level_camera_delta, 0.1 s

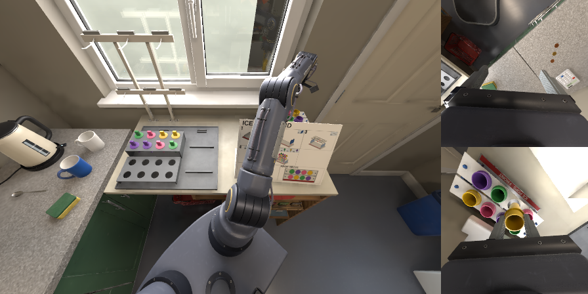R 344 491 641, 0 100 0, -71 0 -70, 37. L -591 367 -137, 0 100 0, -71 0 -70, 110. Base. Head -45 53. Camera 688, 0 80 61, 100 0 0

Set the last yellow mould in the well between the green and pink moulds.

R501528500500500500490 L500500500 B500500500 E501500
